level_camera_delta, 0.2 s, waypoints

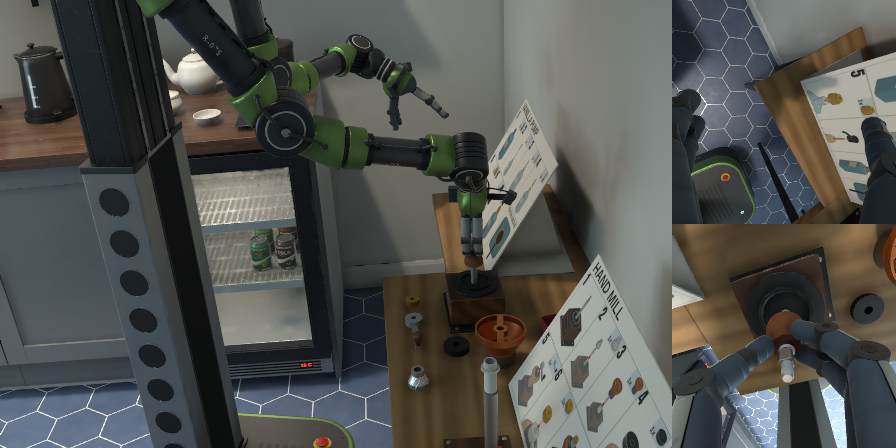R 196 818 1447, 0 100 0, -22 0 -98, 14, tips 0 -16 145, 12 14 146, -12 16 147. L 142 746 2016, 41 91 10, 79 -30 -54, 126, tips 0 75 145, 12 -74 147, -12 -74 147. Base. Camera 974, -5 45 89, 99 10 0

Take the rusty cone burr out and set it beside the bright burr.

R500447500500500500487t500511496i500492497m500490497 L500500500
